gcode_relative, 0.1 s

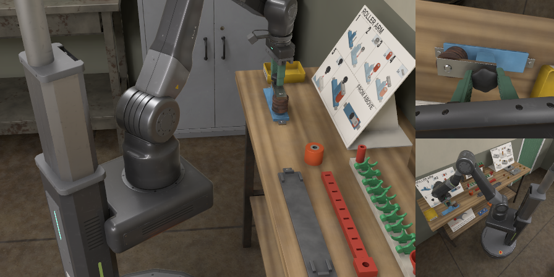R 572 88 99, 0 0 -100, 34 94 0, 36. Base. Camera -466 -988 888, 48 67 -56, 81 -59 -2

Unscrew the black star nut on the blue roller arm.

G91 G1 X0.0 Y0.0 Z0.0 A0.0 B0.0 C0.0 S51.0
